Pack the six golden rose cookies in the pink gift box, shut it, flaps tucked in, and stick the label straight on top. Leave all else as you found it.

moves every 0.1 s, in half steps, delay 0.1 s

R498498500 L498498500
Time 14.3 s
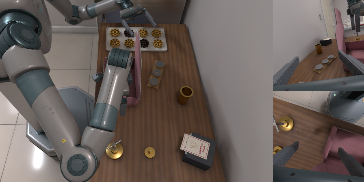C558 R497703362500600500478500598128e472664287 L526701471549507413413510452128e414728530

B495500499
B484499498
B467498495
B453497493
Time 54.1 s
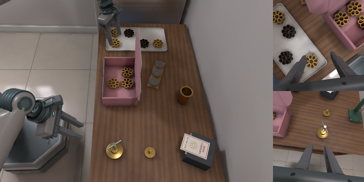C558 R463694322550587503505500400036e396659246 L486715470519598494453504412078e413655532

L484542642500530508500
L487542637500528508500
L487538622500524506500
L489530601502520506500
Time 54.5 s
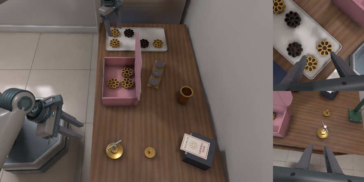C558 R463694322550587503505500400036e396659246 L484722491513599491439501420078e403657541

L491518565
hold
hold
hold
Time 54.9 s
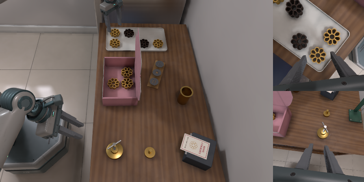C558 R463694322550587502505500400036e396659246 L483725501510599490434500425078e399659544

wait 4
L499496498
hold
hold
L498498499
hold
hold
L499524502
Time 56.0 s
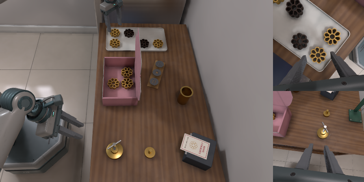C558 R463694322550587502505500400036e396659246 L483725501510599491434500425078e399659544

L499548504499502498497
L499564504
L499562502
L498546501
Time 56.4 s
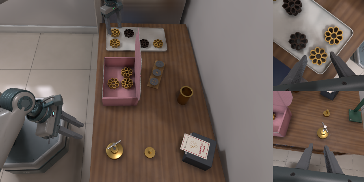C558 R463694322550587502505500400036e396659246 L483732502511599491433500425075e398661544

L498530501
hold
hold
hold
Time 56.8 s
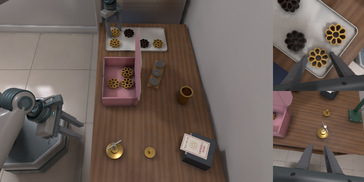C558 R463694322550587502505500400036e396659246 L483737502511599491433500426075e398664544

L498498501498500501497
L498498499498500501496
L498498499500500500497
hold
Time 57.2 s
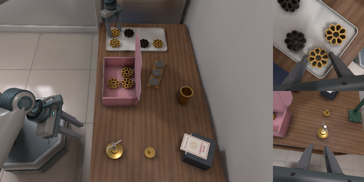C558 R463694322550587502505500400036e396659246 L483737502511599490433500425069e398664544

L498498501500500500497
hold
L500498500500500500497
hold
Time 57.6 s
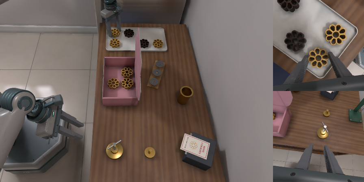C558 R463694322550587502505500400036e396659246 L483737502511599490433500425064e398664544

L498494499500500500497
L498470499
L498440499
L499400496500496500500
